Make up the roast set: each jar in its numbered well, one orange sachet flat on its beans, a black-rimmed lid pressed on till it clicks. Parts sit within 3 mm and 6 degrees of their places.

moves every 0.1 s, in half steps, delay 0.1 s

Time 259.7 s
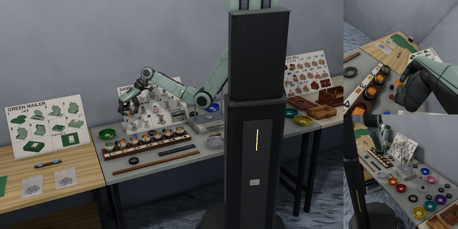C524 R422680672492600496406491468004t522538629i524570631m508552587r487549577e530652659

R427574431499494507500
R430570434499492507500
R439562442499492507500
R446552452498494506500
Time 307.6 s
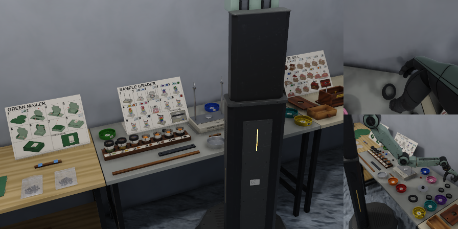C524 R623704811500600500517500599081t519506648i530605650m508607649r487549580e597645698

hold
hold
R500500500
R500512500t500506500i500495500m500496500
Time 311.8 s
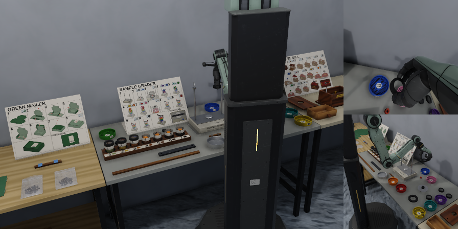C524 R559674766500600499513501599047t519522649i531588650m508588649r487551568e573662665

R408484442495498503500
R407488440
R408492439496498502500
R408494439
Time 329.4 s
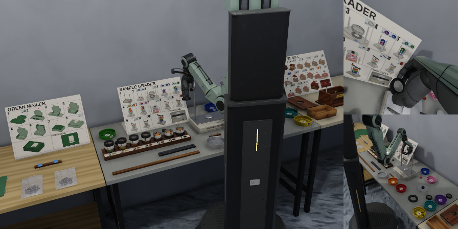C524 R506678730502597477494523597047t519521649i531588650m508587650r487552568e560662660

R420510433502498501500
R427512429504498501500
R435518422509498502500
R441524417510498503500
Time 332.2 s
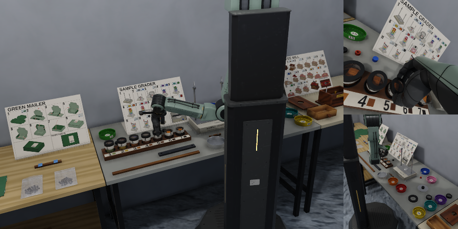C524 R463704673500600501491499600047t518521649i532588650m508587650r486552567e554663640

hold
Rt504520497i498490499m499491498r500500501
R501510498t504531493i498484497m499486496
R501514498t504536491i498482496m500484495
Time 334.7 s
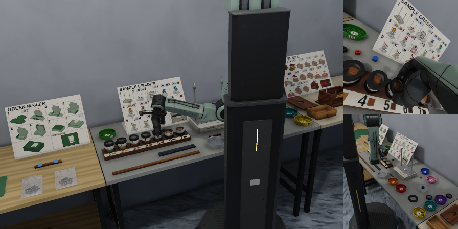C524 R463705673500600501491499600045t519522648i531587650m508586649r486552567e555663640

hold
Rt502528494i498486497m500487496
Rt501510499i499495499m500496499r500500501
Rt501500500i500501500m500500501r500500501
Rt501500500m500501500
Rt500500499i500501500m500501500
Ri500501500
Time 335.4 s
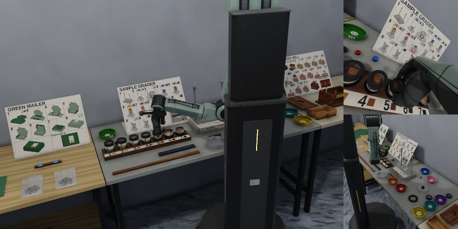C524 R463705673500600501491499600049t519520649i532589650m508588650r486552568e555663640

Rt500498500i500503500m500503500
Rt500495500i500507500m500508500r500499503
Rt501492501i499509500m500511500r501498507
Rt501492500i499510500m500511500r501497508
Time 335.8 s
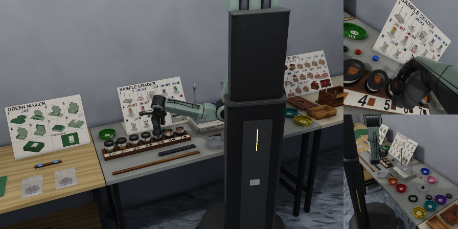C524 R463705672500600501491499600055t519517648i532593650m508591650r486551569e555663640

Rt500492500i499510500m500510500r500498507
Rt500494500i500507500
Rr500500503
hold
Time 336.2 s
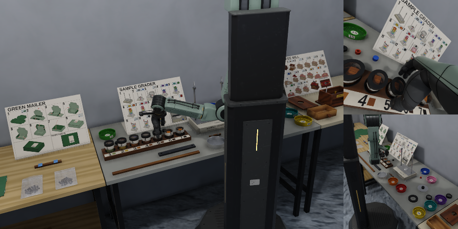C524 R463705672500600501491499600078t519508648i531605650m508605650r486548578e555663640

R500496500
R502478501
R505456507498500499500
R515440526496502499500
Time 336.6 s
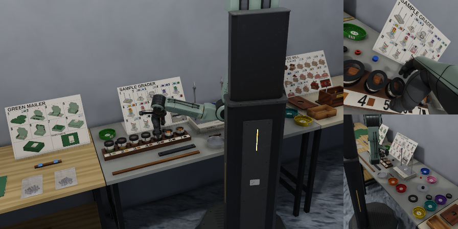C524 R463703673500600501491499600081t520506649i531606650m508605650r487548580e555663640

R526434547494504501500
R536434563494502501500
R542436571494502498500
R545442577494504498500
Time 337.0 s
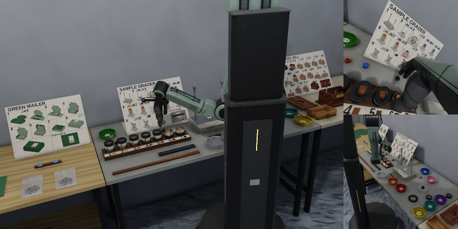C524 R468689682499600497493503600081t520506649i531606650m508605650r487548580e555663643

R546450580
R550460583498502499500
R555470584498504499500
R557480584
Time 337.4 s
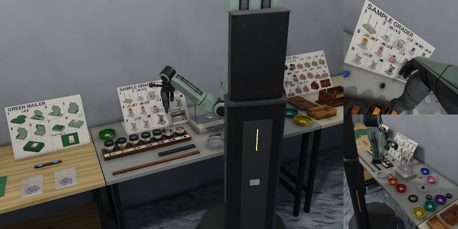C524 R479678699500600493495507600081t520506649i531606650m508605650r487548580e555662648

R562488585501504498500
R566490583501504498500
R567492582500504500500
R570492579
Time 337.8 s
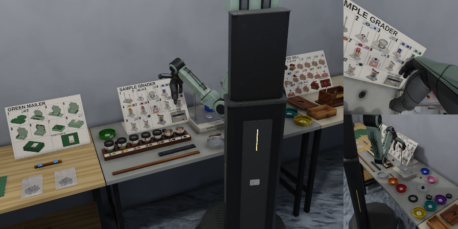C524 R493674718500600492497508600081t520506649i531606650m508606650r487548580e558662653

R572492576498502499500
R578494572
R581496568498502499500
R585500560498500499500
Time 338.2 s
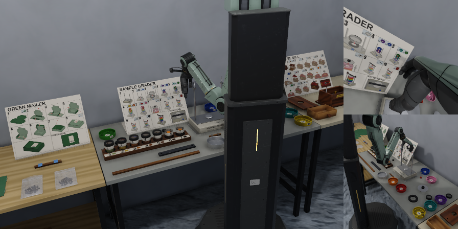C524 R509673735500599490498510599081t520506649i531606650m508606650r487548580e561662659

R589502556
R594504550500498500500
R595508542498498499500
R597512537498498499500
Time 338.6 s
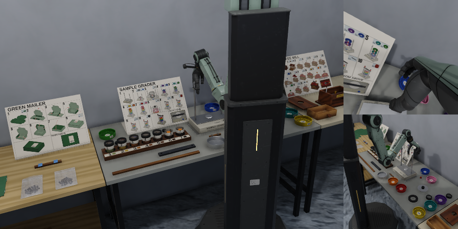C524 R532673749500599488497512599081t520506649i531606650m508606650r487548580e568662663

R600514533500496500500
R599514528501496498500
R601516522501496498500
R602518518501496498500
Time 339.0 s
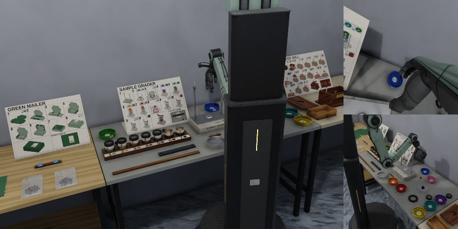C524 R551676755500599487494513599081t520506649i531606650m508606650r487548580e573663663

R602520515501494498500
R602520512501494498500
R603520508501494498500
R602522502504494498500
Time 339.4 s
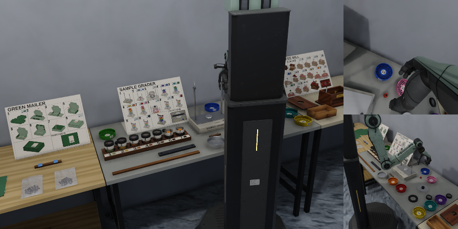C524 R577681759501599487489513599081t520506649i531606650m508606650r487548580e580663663

R602522496504494498500
R603524492504494498500
R603524489506494499500
R601526485506492499500
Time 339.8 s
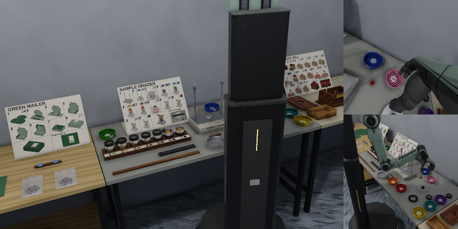C524 R597685759501599490485510598081t520506649i531606650m508606650r487548580e584663661

R599526481506492499500
R600528479506492499500
R599530478506490499500
R596534476506488499500
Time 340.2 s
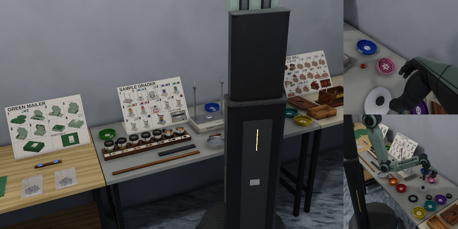C524 R620691755501600495478505597081t520506649i531606650m508606650r487548580e590663660

R594536474506488499500
R586536478504488501500
R572532482504490501500
R554526485503494500500
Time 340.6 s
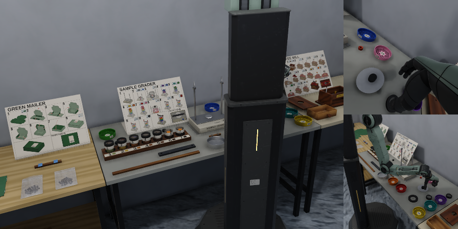C524 R640699750500600499469501595081t520506649i531606650m508606650r487548580e598661661

R536518491501496498500
R517508496
hold
hold
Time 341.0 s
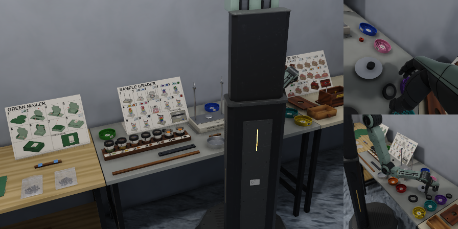C524 R649704748499600501465499594081t520506649i531606650m508606650r487548580e603660663

hold
R497524500t500503500i500499500m501498500
R497546500t500506500i500495500m501495500
R497554500t500506500
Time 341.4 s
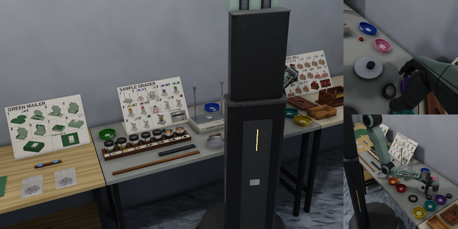C524 R649705748500600501465499594080t520506649i531606650m508605650r487548580e602660662

R500552500t500505500i500495500m500495500
R498542499t500505500i500495500m500495500
R498528499t500504500i500495500m500495500
R500518500t500504500i500495500m500495500
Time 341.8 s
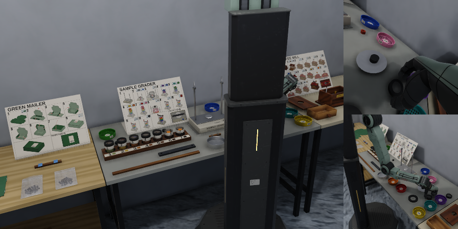C524 R649717748500600500465500594066t520513649i531599650m508599650r487548580e601660662

R500512500t500504500i500495500m500495500
Rt500504500i500495500m500495500
Rt500504500i500495500m500495500
Rt499504500i500495500m500495500
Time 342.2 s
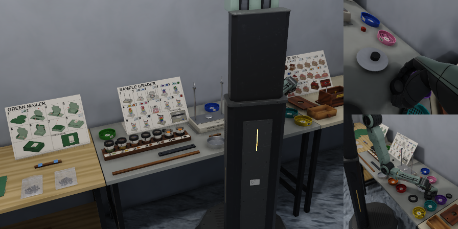C524 R649719748500600500466500594056t520518649i531593650m508592650r487548580e601660662

Rt500504500i500495500m500495500
Rt499500500i500494500m500495500
R500502500t500503500i500498500m500499500
Rt500510499i500497499m500497499r500500498
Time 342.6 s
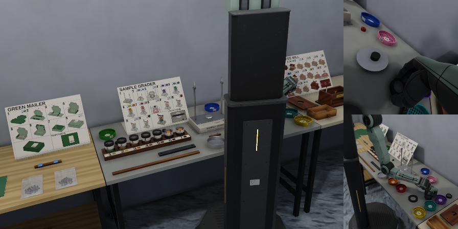C524 R649719748500600501466500594050t519518649i531587650m508587650r487548580e601660662

Rt501517498i499495499m499495498r500500496
Rt501517498i499494499m499494498
Rt501518498i499492499m500492498r500500496
R499498502t501517497i499491498r500500497
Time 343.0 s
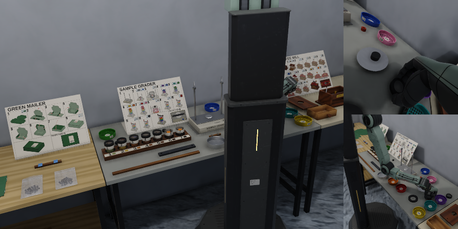C524 R649719747500600500466500594047t519521649i531588650m508587650r487548576e601660662

R492482504r500500497
R482460506497498500500r500501497
R460448511493496496500
R435444519491494495500r500501497
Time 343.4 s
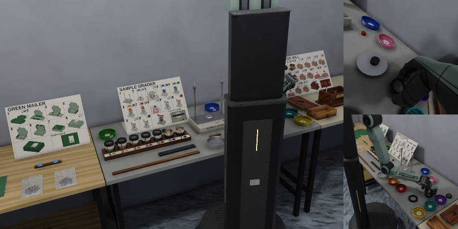C524 R646713748501600499465501594047t519521649i531587650m508586650r487549572e601661662

R417446522490494497500
R410446521488494498500r500501497
R407448518488494498500
R405452517490494497500
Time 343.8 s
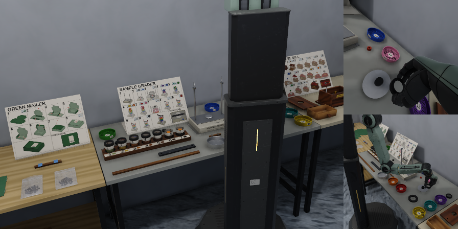C524 R627701753504599491461510591047t519521649i531587650m508586650r487550568e595661663

R402456515490494497500r500501499
R400456513491496498500
R400458511491496498500
R400462508491496498500
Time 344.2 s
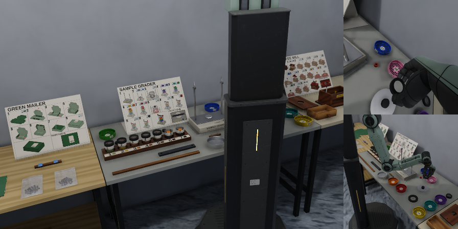C524 R603690755509598483457519589047t519521649i531587650m508586650r487551567e588662666

R398466504494496498500
R396470500496496499500
R396472497494498501500
R396474494494498501500
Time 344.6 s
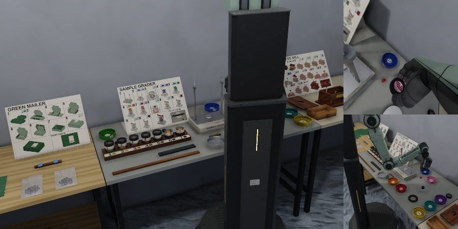C524 R582684756511597480456523587047t519521649i531587650m508586650r487551567e583661668

R396478491496498499500
R395482485
R395484483497500500500
R396488478
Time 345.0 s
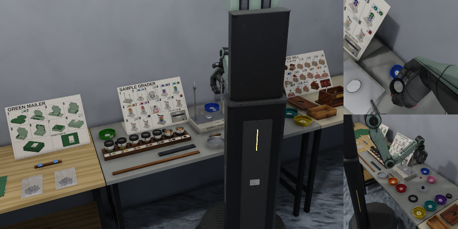C524 R559679753513596477456526586047t519521649i531587650m508586650r487551567e576661670

R397490474
R398492470499502502500
R399494465
R400498464500502503500
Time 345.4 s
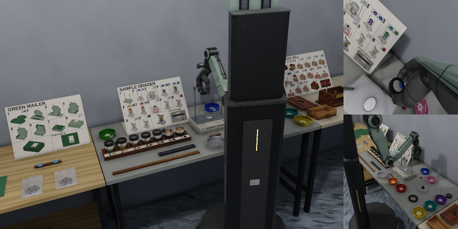C524 R536677747513596476457527586046t519521649i531588650m508585650r487551567e569661669

R402502458503504503500
R406504450503506503500t503517498
R410506443505506504500
R415508437506506505500
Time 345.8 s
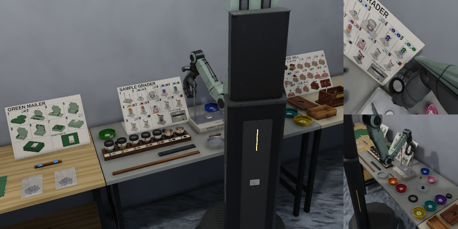C524 R514677737511597478460525588046t520521649i531588650m508585650r487551567e563661665

R422514428506508505500
R429518423506508505500
R438522415509508505500
R446524411511508506500
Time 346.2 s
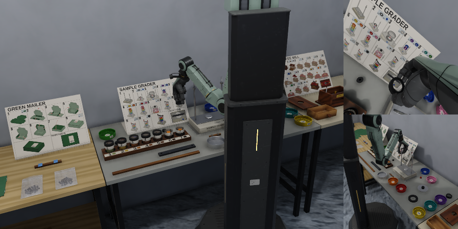C524 R497681720507598483464519592046t520521649i531588650m508585650r487551567e562663656

R455528408511506506500
R459532406511504506500
R463534404511502506500
R466536404510500503500t501516497
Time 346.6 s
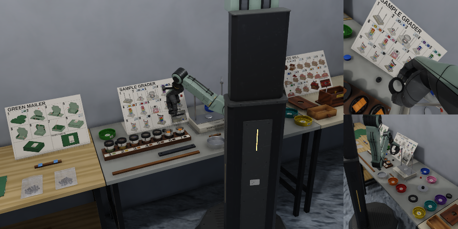C524 R486687700503600492468508594046t520521649i531588650m508585650r487551567e568665645

R471536410507498504500
R475534424507496504500
R484526445505496504500
R488516464503498503500
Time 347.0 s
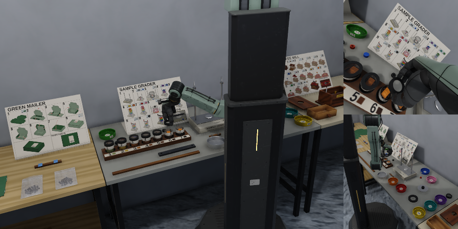C524 R480695682501600500466500594046t520521649i531588650m508585650r487551567e574665641

R494508482
R498504493499498502500
hold
hold
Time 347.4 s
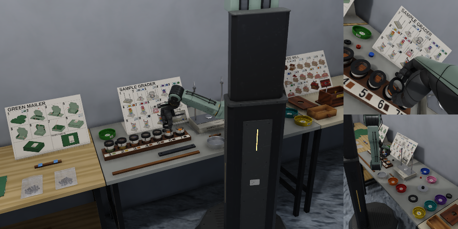C524 R479697678500600501465499594046t520521649i531588650m508585650r487551567e575665640

R505512507
R506526508
R506528505
R502524501
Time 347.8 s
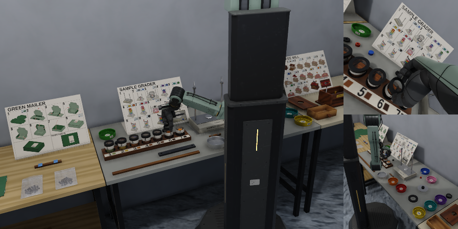C524 R480700679500600501465499594046t520521649i531588650m508585650r487551567e577665640

R500520500
R500514500
R500512500
R501510498
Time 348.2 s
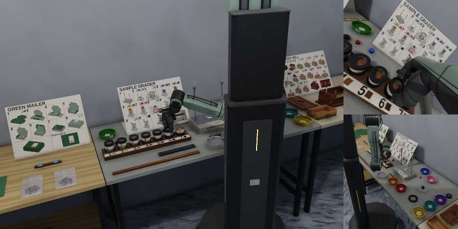C524 R480704679499600501465499594046t520521649i531588650m508585650r487551567e578665640

R501510498
hold
Rt500516498
hold
Rt501520496i499489498m500493498r500500501
R501510498t502532492i498484497m499487496
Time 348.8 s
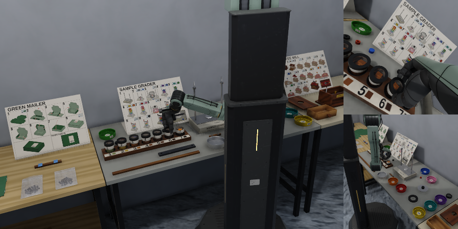C524 R480704679499600501465499594046t519521649i531588650m508585649r487551567e578665640

R501514498t503536490i498481496m499485495
R502520501t503536490i498480496m500484495
R502526501
R503528500m500484495
hold
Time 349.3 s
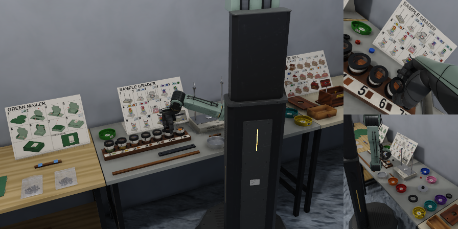C524 R480705679498600501465498594044t519522648i531587650m508584649r486551568e578665640

R501524498
R501520498
R501512498
R500500500
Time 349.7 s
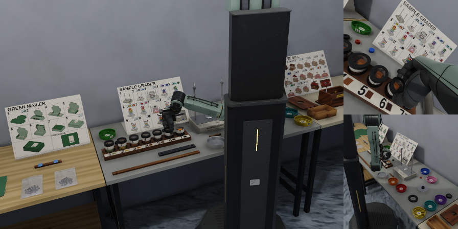C524 R480705679498600501466498594044t518522648i532587650m508584649r486551568e579665640

R500486500
R500474500
R501478498
R501490498
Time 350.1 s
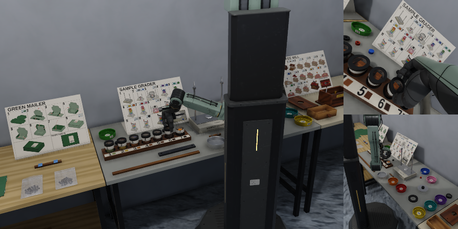C524 R480701679499600501465499594044t518522648i532587650m508584649r486551568e578666640

hold
hold
R499504502500488500500
R497508503500476500500
